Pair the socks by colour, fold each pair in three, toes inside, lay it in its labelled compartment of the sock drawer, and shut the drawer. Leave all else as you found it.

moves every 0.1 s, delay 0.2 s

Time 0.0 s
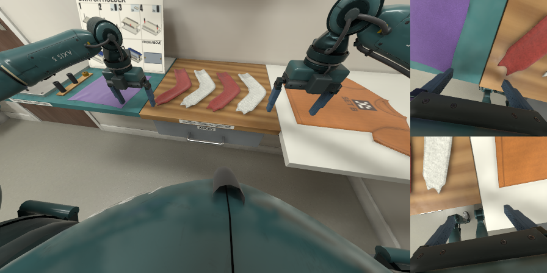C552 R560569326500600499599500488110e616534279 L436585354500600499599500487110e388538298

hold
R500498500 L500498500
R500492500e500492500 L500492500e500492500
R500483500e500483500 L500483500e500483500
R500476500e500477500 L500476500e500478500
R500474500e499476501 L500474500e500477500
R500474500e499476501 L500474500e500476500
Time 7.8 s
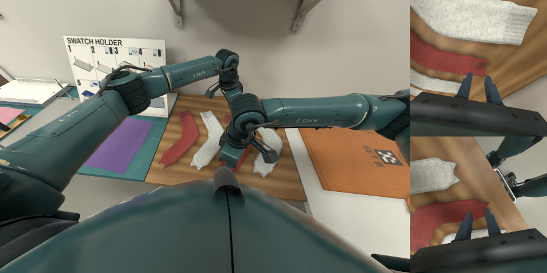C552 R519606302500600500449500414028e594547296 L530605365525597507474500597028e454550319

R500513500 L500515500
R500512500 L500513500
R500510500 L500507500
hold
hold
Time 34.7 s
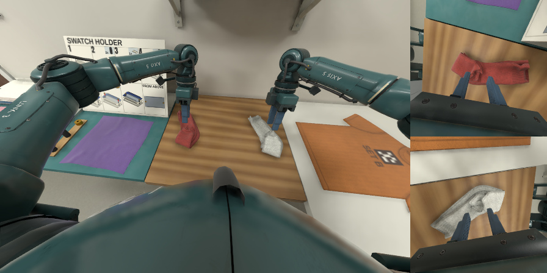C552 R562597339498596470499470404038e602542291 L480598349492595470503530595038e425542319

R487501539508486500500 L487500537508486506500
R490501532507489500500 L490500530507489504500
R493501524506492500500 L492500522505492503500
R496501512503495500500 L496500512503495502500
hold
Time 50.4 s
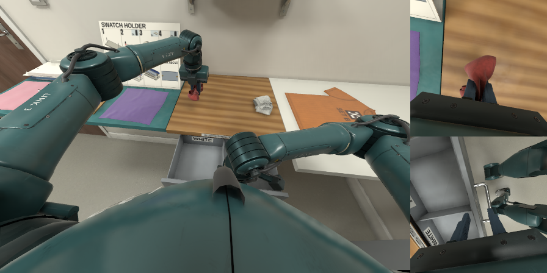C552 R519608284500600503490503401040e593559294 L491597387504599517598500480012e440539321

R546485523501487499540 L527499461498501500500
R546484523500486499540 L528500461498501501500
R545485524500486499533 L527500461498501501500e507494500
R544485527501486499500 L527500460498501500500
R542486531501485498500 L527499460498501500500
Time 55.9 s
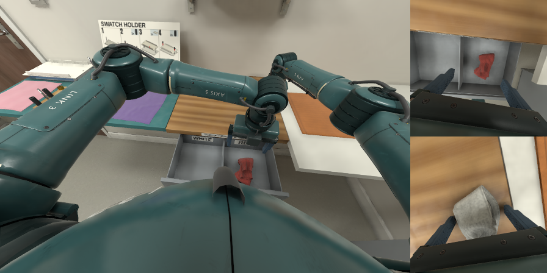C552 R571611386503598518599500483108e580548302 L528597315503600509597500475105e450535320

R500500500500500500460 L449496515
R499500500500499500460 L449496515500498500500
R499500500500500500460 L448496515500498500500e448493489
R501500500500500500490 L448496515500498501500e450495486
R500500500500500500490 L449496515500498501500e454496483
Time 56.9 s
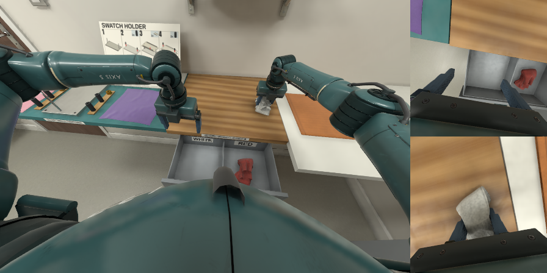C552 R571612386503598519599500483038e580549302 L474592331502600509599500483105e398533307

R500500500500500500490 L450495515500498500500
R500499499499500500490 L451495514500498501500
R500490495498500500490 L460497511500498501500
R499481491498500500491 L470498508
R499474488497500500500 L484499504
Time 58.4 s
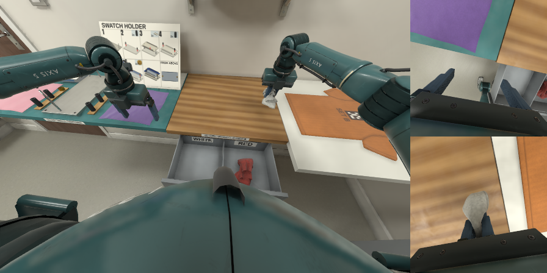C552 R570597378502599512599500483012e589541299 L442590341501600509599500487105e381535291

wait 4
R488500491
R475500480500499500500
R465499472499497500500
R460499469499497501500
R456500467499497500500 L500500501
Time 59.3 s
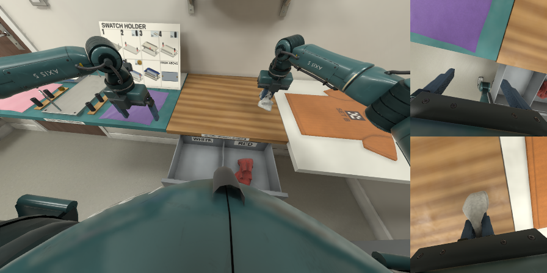C552 R561597371502599512599500485012e593542297 L442590341501600509599500487105e381535291

R456500466499497500500
R456500465499497500500
R457500466499497501500
R456500466499497501500
R456499466499497500500
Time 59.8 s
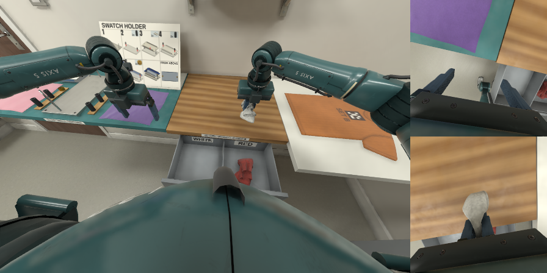C552 R539596355502599511600499490012e594542297 L442590341501600509599500487105e381535291

R457500466499497500500
R456500467499497500500
R456500466499497500500
R457500467499497500500
R456503466499497501500
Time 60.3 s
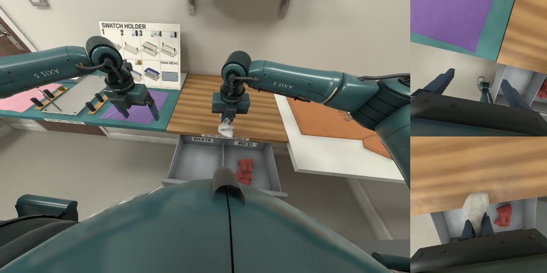C552 R514596335501599510600499496012e583542302 L442590341501600509599500487105e381535291

R458509467499497501500
R465522473499497500500
R473536480
R484547488500499501500
R493552495
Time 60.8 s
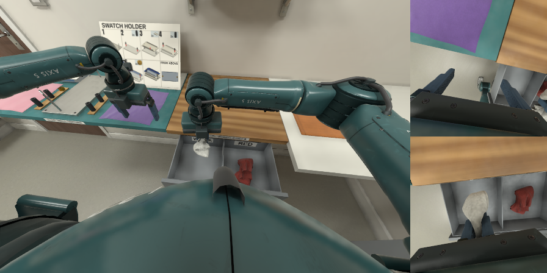C552 R494605319501600508600499500012e568548305 L442590341501600509599500487105e381535291

R499551499
R500547501
R500538501
R500530500
R500524500
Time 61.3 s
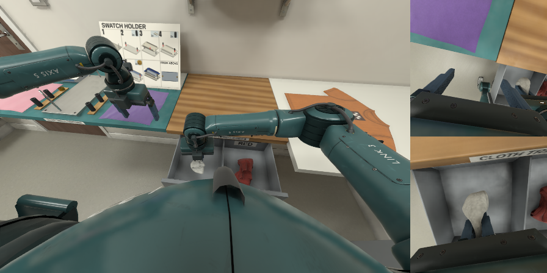C552 R492630318500600509600500501012e565560303 L442590341501600509599500487105e381535291

R500521500
R500513500
R500504500500499500540
R500500500500499500540
R500499500500500500540
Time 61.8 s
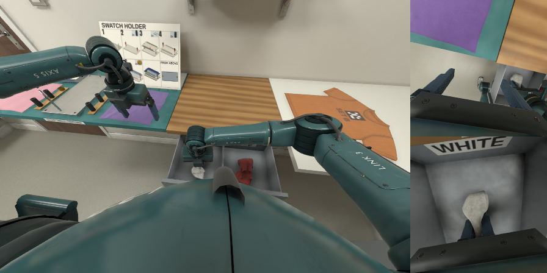C552 R492639318500600509600500501017e564565301 L442590341501600509599500487105e381535291

R501499500500500500540
R501500500500500500540
R500500500500500500540
R500500500500500500540
R500500500500500500540
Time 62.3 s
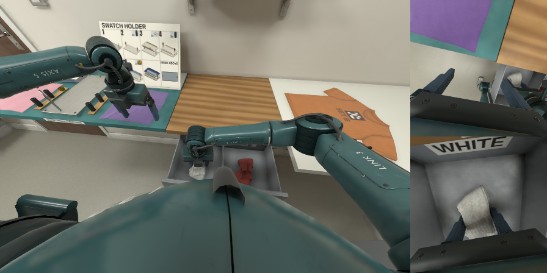C552 R492639318500600509600500502062e564564301 L442590341501600509599500487105e381535291

R500500500500500500534
hold
hold
hold
hold
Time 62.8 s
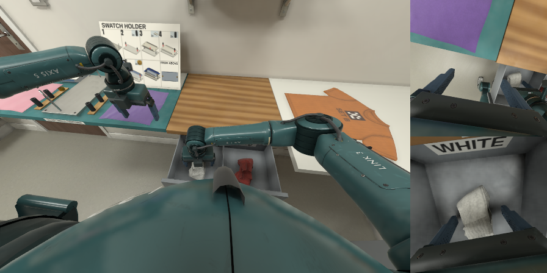C552 R492639318500600509600500502105e564564301 L442590341501600509599500487105e381535291

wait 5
R500485500
R500468500
R501455498
R502451495500501500460e507479505
R505455488499504500460
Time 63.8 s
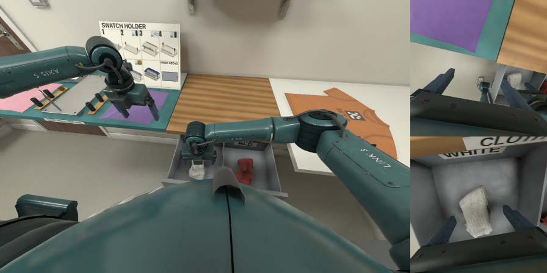C552 R492630318499600509600500502105e566559303 L442590341501600509599500487105e381535291

R509466481498509500460
R511479477498514500460
R512489476498517500460
R514496472497518500460
R515500469497519500460
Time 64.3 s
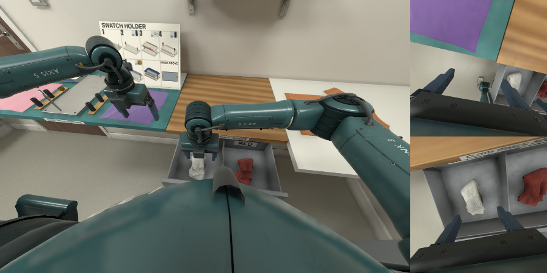C552 R496611310500600507599501486072e572553303 L442590341501600509599500487105e381534291

R515501468497519501460
R515501468497519501460
R516501467497519500460
R516502467498519500500
R515502468498519500500
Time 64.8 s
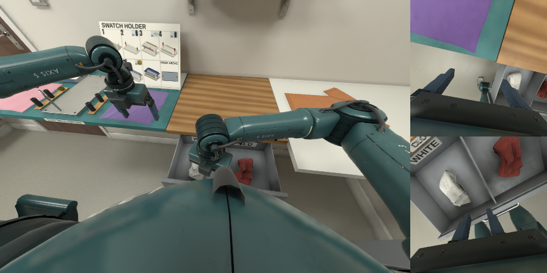C552 R504611293501600502588500453027e579557301 L442590341501600509599500487105e381534291

R515503469497519501500
R514505471497519501500
R513509473497518500500
R511517476497516500500
R510526479498512500500
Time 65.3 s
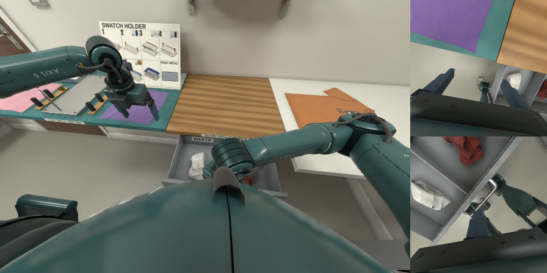C552 R512613276500600497567498425000e585563296 L442590341501600509599500487105e381534291

R507538485499507500500
R504547492
R502543498
R501533500
R501518500
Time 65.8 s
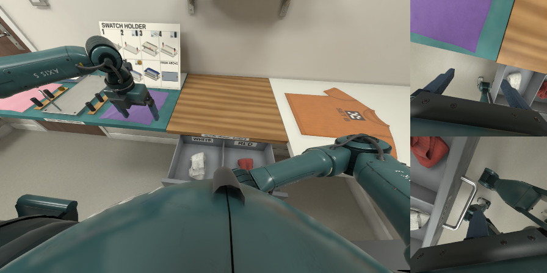C552 R516631268499600494554496416000e589574289 L442590341501600509599500487105e381534291

hold
hold
hold
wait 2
R499499501
hold
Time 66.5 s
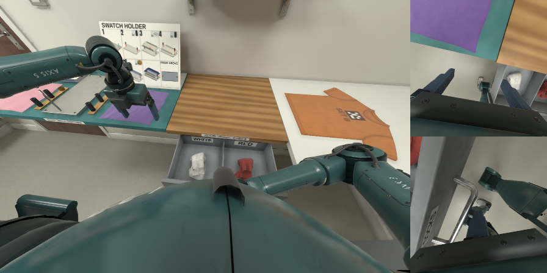C552 R516637268499600494555496416000e590576288 L442590341501600509599500487105e381534291

hold
hold
R501500509502500500500
R503500519505500499500
R504500527507500499500
R505500535510500499500
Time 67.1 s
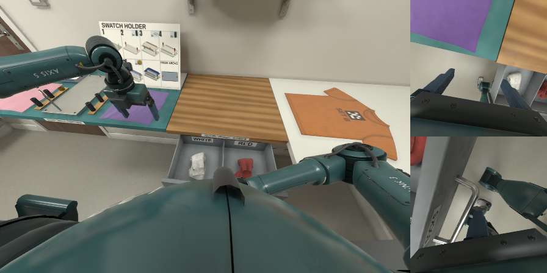C552 R516637271499600496555497416000e590575288 L442590341501600509599500487105e381535291

R506499542513500498500
R506499548515500498500
R507498551516500498500
R507497551516500498500
R507496550516501498500
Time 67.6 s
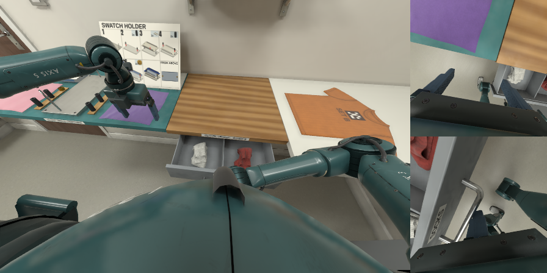C552 R519638290502599517555513418000e592570290 L442590341501600509599500487105e381534291

R507496550516501498500
R506496548516500498500
R506495545515500498500
R504495534511500498500
R503495523506500499500
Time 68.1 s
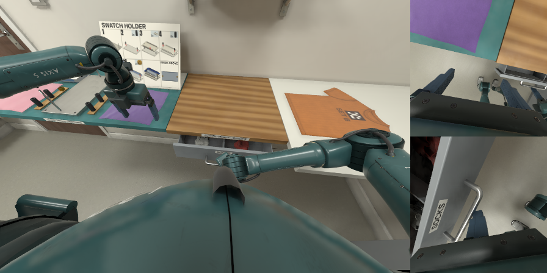C552 R522638315505590543556533424000e591566292 L442590341501600509599500487105e381534291

R502497516
R502497514
R502497514
R502497513
R501497508
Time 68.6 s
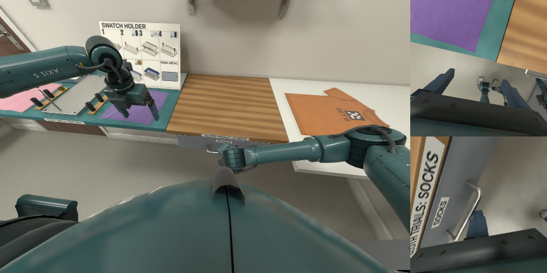C552 R523637326506587548556537426000e591565293 L442590341501600509599500487105e381534291

R501497508
hold
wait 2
R501492497501501500500
R501485485500501500540
R502476471497500501540
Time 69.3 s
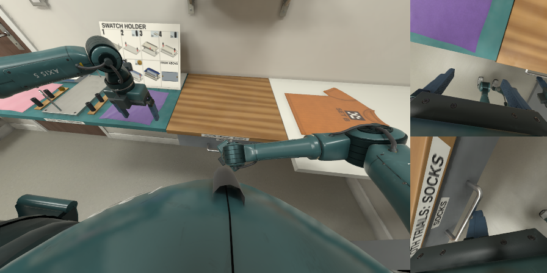C552 R524637327506588547556536426000e591564293 L442590341501600509599500487105e381535291

R505475462493500501540
R508472465491500501540
R509470468489500501540
R508474474490500501535
R507481481493500500500
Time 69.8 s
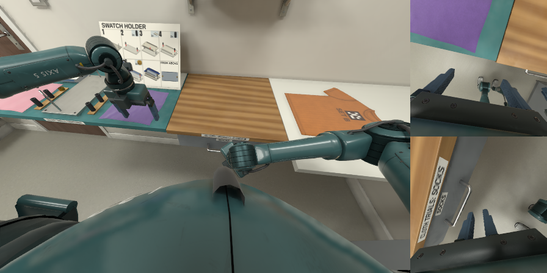C552 R526623313504592539555530422029e599558291 L442590341501600509599500487105e381535291

R504490490496500500500
hold
R500500499
hold
hold
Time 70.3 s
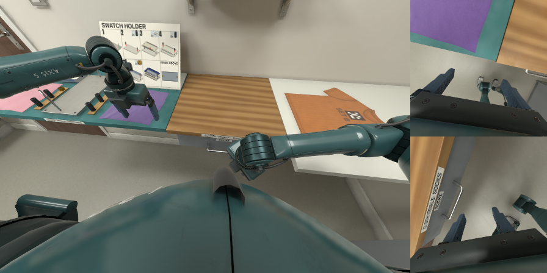C552 R528616306504595531555524420059e601555290 L442590341501600509599500487105e381534291

hold
hold
hold
hold
hold
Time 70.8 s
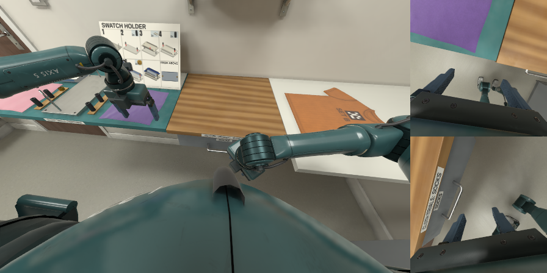C552 R528616306504595531555524420059e601555290 L442590341501600509599500487105e381534291

hold
hold
hold
hold
hold
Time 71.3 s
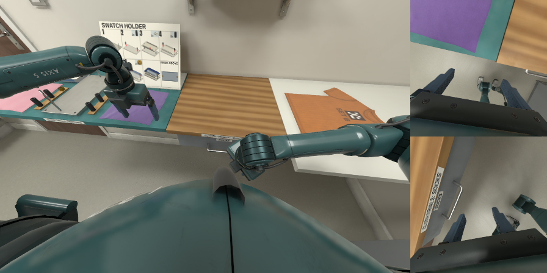C552 R528616306504595531555524420059e601555290 L442590341501600509599500487105e381534291

done
